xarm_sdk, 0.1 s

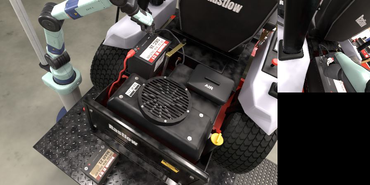R 517 180 1328, 1 -1 -100, 72 70 0, 0, tips 33 78 94, 25 106 123, 5 40 64, -10 38 58, -22 37 55. Camera 859 -480 1929, -23 50 -83, 84 54 9
arm.set_servo_cartesian([517.0, 180.1, 1328.3, 180.0, 0.5, 134.3])
arm.set_gripper_position(0)
arm.move_thumb(33.0, 77.7, 94.1)
arm.move_index(24.9, 106.0, 122.6)
arm.move_middle(5.2, 40.0, 64.1)
arm.move_ring(-9.5, 37.6, 58.5)
arm.move_little(-22.1, 37.3, 54.5)

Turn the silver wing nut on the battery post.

arm.set_servo_cartesian([502.6, 182.6, 1327.2, 180.1, 0.3, 134.8])
arm.move_thumb(33.2, 78.2, 94.6)
arm.move_index(28.4, 112.7, 120.5)
arm.move_middle(5.2, 39.7, 64.1)
arm.move_ring(-9.5, 37.7, 58.3)
arm.move_little(-21.9, 37.3, 54.7)
